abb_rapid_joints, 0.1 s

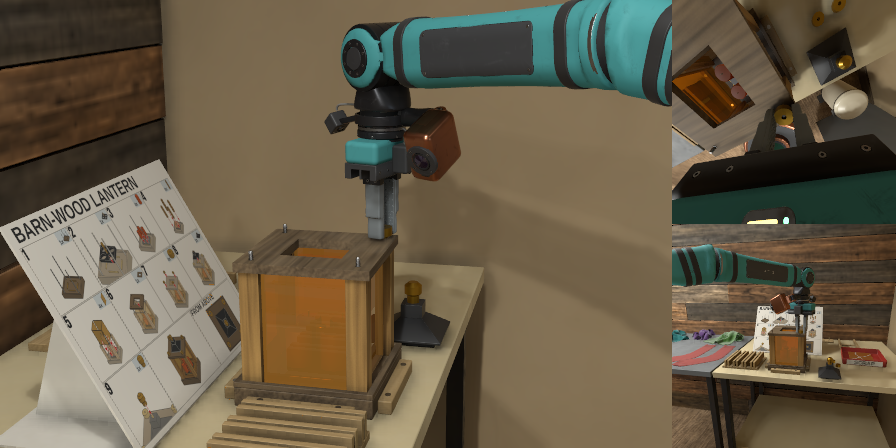R joints 28 3 91 0 85 160, 617 -300 203, 0 0 -100, -14 -99 0, 23. Camera 160 847 518, 40 -88 -24, -91 -41 -2
MoveAbsJ [28.3,3.4,91.5,0.0,85.2,159.8], vmax, fine, tool0;
g_MoveTo 23.0;

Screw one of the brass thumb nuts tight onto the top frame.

MoveAbsJ [28.4,3.3,91.6,0.1,84.9,156.5], vmax, fine, tool0;
g_MoveTo 33.0;
